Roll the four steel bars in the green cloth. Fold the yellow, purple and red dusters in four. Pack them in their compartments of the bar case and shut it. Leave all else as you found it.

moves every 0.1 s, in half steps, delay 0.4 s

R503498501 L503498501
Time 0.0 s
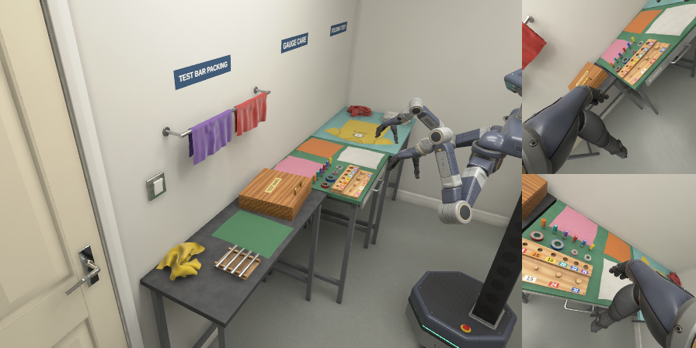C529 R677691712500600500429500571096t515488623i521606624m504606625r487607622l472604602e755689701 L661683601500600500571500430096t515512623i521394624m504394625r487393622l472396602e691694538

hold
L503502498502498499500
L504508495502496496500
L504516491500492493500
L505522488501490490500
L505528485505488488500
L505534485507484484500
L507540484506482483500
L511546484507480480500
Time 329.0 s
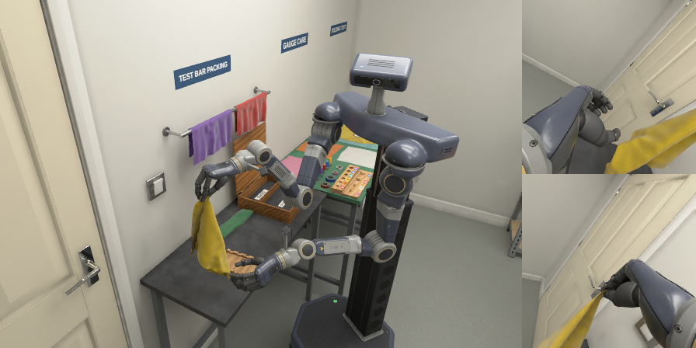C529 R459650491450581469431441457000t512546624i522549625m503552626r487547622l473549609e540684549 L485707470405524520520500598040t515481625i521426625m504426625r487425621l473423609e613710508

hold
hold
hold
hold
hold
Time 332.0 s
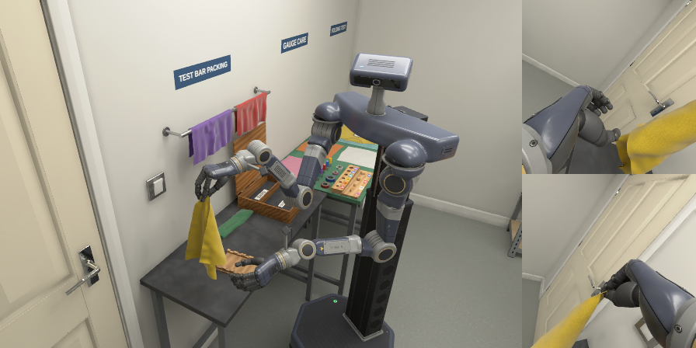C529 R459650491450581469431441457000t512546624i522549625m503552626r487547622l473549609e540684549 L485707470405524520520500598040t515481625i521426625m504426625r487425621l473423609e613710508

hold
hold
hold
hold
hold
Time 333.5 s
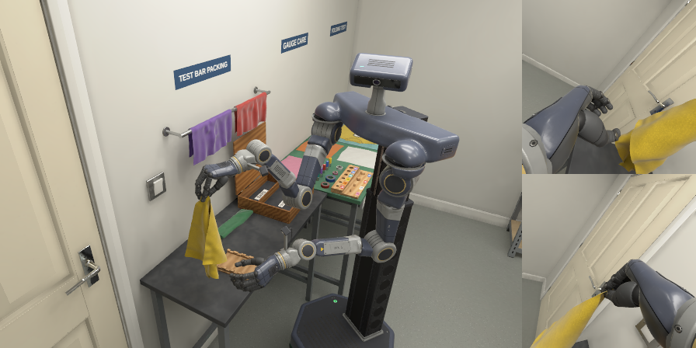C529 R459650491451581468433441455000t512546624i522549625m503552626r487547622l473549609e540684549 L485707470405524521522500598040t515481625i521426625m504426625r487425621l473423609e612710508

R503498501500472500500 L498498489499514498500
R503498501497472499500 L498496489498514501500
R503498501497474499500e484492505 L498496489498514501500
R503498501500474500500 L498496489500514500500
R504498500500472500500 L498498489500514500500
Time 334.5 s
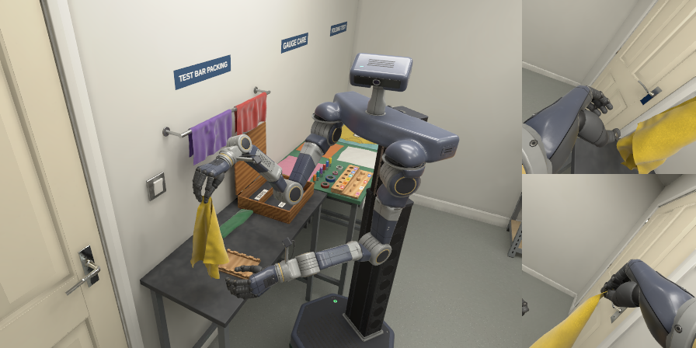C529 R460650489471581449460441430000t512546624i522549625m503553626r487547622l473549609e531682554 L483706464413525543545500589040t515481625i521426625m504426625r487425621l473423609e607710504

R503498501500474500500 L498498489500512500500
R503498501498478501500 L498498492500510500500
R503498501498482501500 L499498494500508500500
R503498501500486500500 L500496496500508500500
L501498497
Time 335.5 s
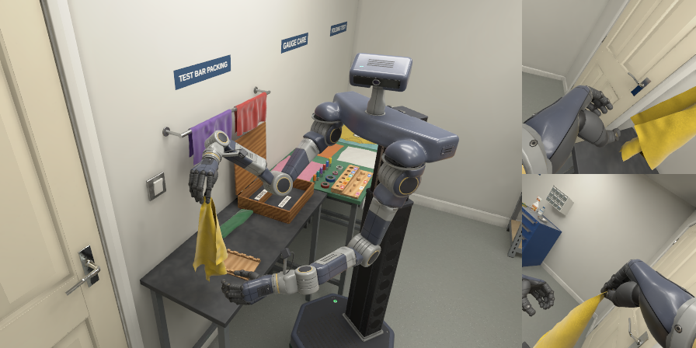C529 R461650488492581441489441420000t511546624i522548625m503553626r487547622l473549609e521673556 L481705460424524560562500578040t515481625i521426625m504426625r487425621l473423609e596708500

R501500502
R503500501
R503500501
hold
hold
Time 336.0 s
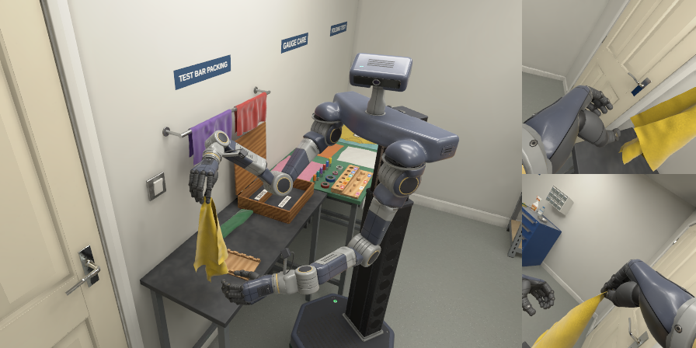C529 R461650488492581442489441420000t511546624i522548625m503553626r487547622l473549609e521673556 L482705460424524560562500579040t515481625i521426625m504426625r487425621l473423609e596708500

hold
hold
hold
hold
hold
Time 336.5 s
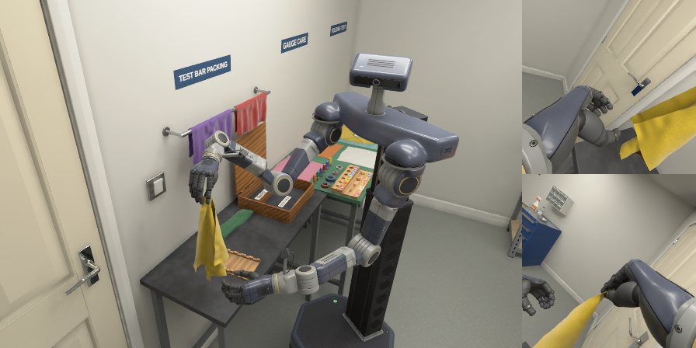C529 R461650488492581442489441420000t511546624i522548625m503553626r487547622l473549609e521674556 L482705460424524560562500579040t515481625i521426625m504426625r487425621l473423609e596708500

hold
hold
hold
hold
hold
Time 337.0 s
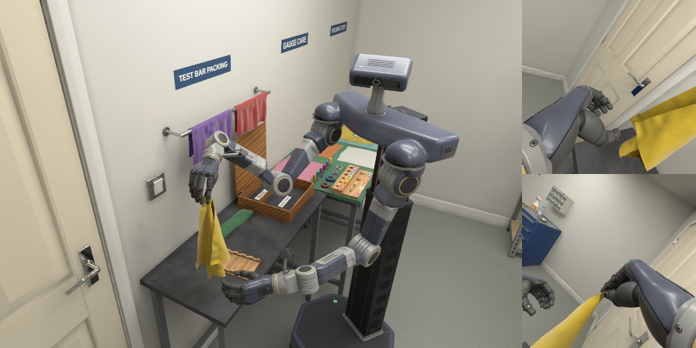C529 R461650488492581442489441420000t511546624i522548625m503553626r487547622l473549609e521674556 L482705460424524560562500579040t515481625i521426625m504426625r487425621l473423609e596708500

hold
R506498503500494500500 L506498503501504502500
R510498506500488500500 L511498503501508502500
R516498507500484500500 L515500503500512500500
R519498509500480500500 L516498504500516500500
R522498510500476500500 L522498506501520502500
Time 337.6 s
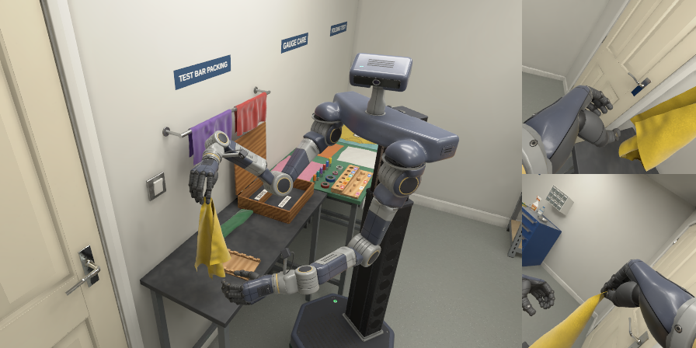C529 R461650488492581442489441420000t511546624i522548625m503553626r487547622l473549609e521674556 L482705460424524560562500579040t515481625i521426625m504426625r487425621l473423609e596708500

R524498509500474500500 L523500507501520502500
R526498508500472500500 L523500507501520502500
R524498509500472500500 L522498510501522502500t500499500
R525498511500474500500 L521498513501522502500
R525498511500474500500 L521500513504522502500t500498500r500501500
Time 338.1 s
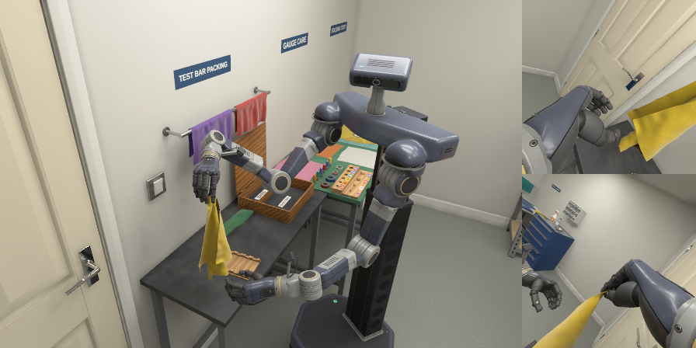C529 R465650490501581441502441419000t511546624i522548625m502554627r487547622l473549609e519671557 L486705461432523569571500570040t515481625i521426625m504426625r487425621l473423609e595708498

R526498508500472500500 L521502516504522502500t500499500i500501500
R526498508500472500500 L521502516504520502500
R523498507500476500500 L519502517503518501500
R521498508500478500500 L518500515501518502500m500501500l500501500
R518498508500482500500 L515500514501516502500
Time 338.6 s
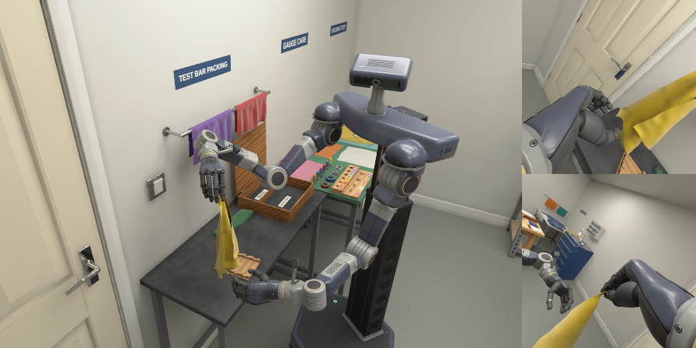C529 R472650492516581443522441422000t511546624i522548625m502554627r487547622l473549609e516667557 L492706464447521582584500555039t515480625i521426625m504426625r487425621l473423609e592707495

R513498506500486500500 L512500512501510502500
L507500508500506500500
R504498502
hold
hold
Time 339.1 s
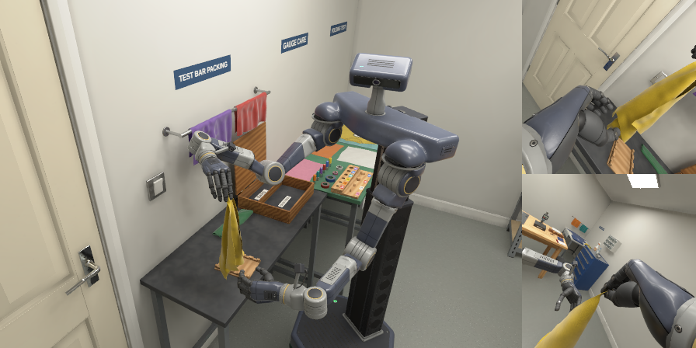C529 R478650493528581448538441429000t511546624i522548625m502554627r487547622l473549609e513662557 L497706468461518590592501540038t515480625i521426625m504426625r487426621l473424609e590706492

hold
hold
hold
hold
hold
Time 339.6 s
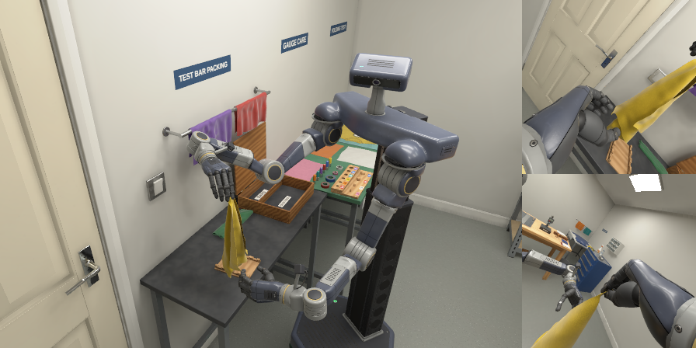C529 R479650494529581449541441430000t511546624i522548625m502554627r487547622l473549609e513661557 L498706469463518591593500537038t515480625i521426625m504427625r487426621l473424609e590706492

hold
hold
hold
hold
hold
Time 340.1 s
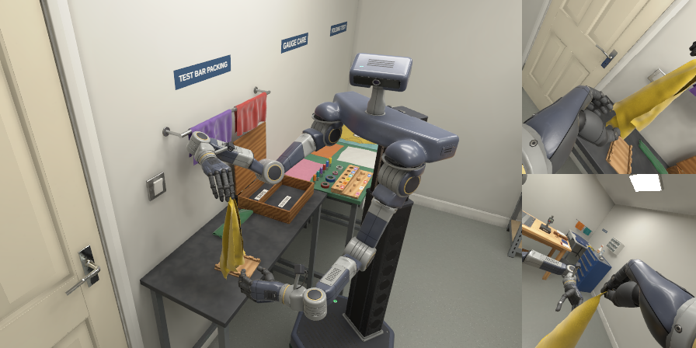C529 R479650494529581449541441430000t511546624i522548625m502554627r487547622l473549609e513661557 L498706469463518591593500537038t515480625i521426625m504427625r487426621l473424609e590706492

hold
hold
hold
hold
hold
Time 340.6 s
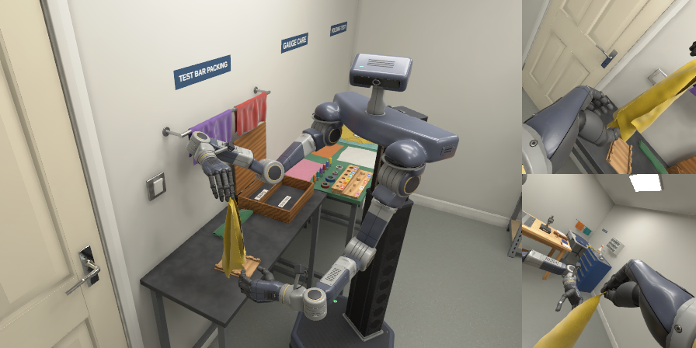C529 R479650494529581449541441430000t511546624i522548625m502554627r487547622l473549609e513661557 L498706469463518591593500537038t515480625i521426625m504427625r487426621l473424609e590706492

hold
hold
hold
L497496506501502502500
L491494512503506501500t500499500r500501500l500501500
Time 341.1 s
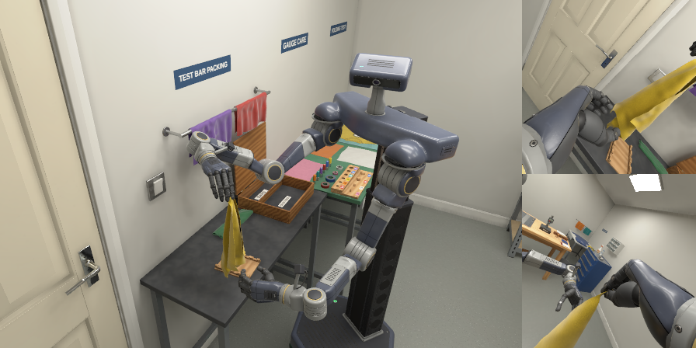C529 R479650494529581449541441430000t511546624i522548625m502554627r487547622l473549609e513661557 L498706469463518591593500537038t515480625i521426625m504427625r487426621l473424609e590706492

L484492516503508501500i500501500m500501500
L482490520502510499500i501500500m501500500r500501500l500501500
L482490525502512499500t500495499i500502500m500501500
L480490526503514501500t500499500i500500501r500501500l500501500
L481494527503514501500t500496499i500502500m500501500
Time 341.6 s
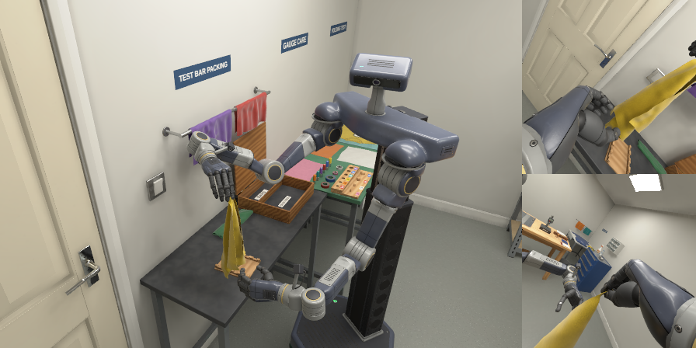C529 R479650494529581449541441430000t511546624i522548625m502554627r487547622l473549609e513661557 L497706470465517592594500535038t515479625i521426625m504427625r487426621l473424609e589705491

L484494528503512501500t500501500i500501500r500502500l500502500
L488494530501508502500m500501500r500501500l500501500
L489494532i500501500m499500500r500502500l500502500
L492496535m500501500r500500501l499500500
L494496534r500502500l500502500
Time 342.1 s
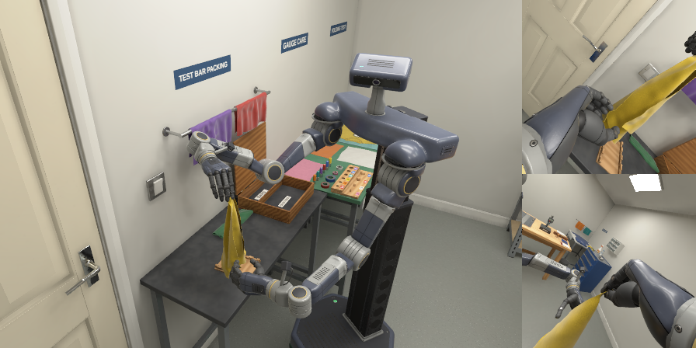C529 R479650494529581449541441430000t511546624i522548625m502554627r487547622l473549609e513661557 L491704476476514596597500524034t515477624i521428626m504428625r488428621l473426609e583702489

L496498533r500499500l500499500
L498498529l500499500
L501498525r500499500l500499500
L502498520t500497500i500503500m500503500r500503500l500503500
L503498512t500492499i500505499m500502500r500506500l500506500
